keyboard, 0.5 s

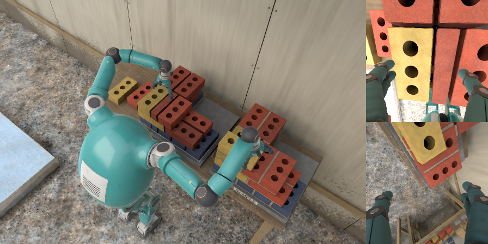R 393 1237 707, 36 93 5, 83 -35 44, 126, tips 0 -75 146, 12 74 147, -12 74 147. L -75 1421 1278, -8 99 6, 78 10 -61, 120, tips 0 69 145, 12 -68 147, -12 -68 147. Base. Camera 1704, 3 80 59, 100 -4 0

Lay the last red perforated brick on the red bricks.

L> a77 w92 k1 e1 l2 x1
